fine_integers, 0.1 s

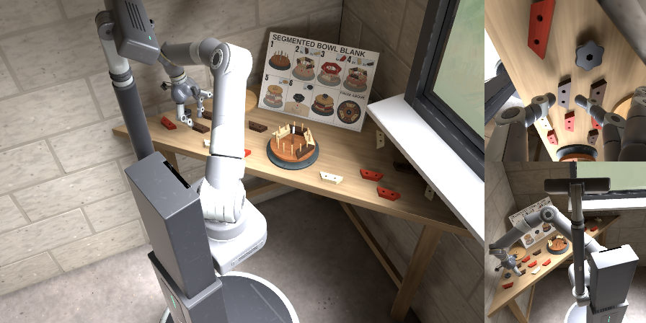R 291 530 54, 8 -21 -97, 94 35 0, 35, tips 0 -30 176, 30 123 159, 0 28 178, -30 125 157. Base. Camera -348 -732 1355, 37 55 -75, 79 -61 -6
29135,53040,5365,16754,24246,-1877,3468,0,-2985,17553,3034,12268,15886,0,2813,17836,-3034,12488,15683,0,0,0

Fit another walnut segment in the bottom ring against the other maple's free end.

28999,52991,3953,16765,24239,-1887,3500,0,-3014,17559,3034,12476,15691,0,2805,17842,-3034,12482,15689,1,-2,0
